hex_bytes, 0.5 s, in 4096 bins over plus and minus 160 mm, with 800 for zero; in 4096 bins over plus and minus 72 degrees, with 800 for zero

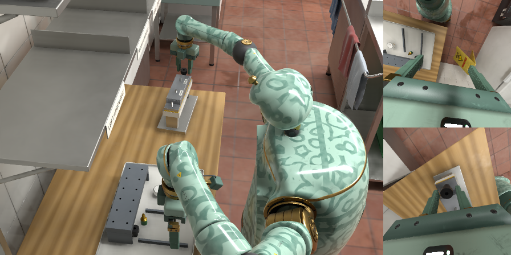R -14 1057 1578, -1 100 1, 92 1 -39, 40. L -18 869 646, 0 100 0, -11 -1 -99, 110. Base. Camera 1221, 1 66 75, 100 -2 0

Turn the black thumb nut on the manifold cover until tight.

8067FF7FE7FD7F9195A38800800800800800800000800800800
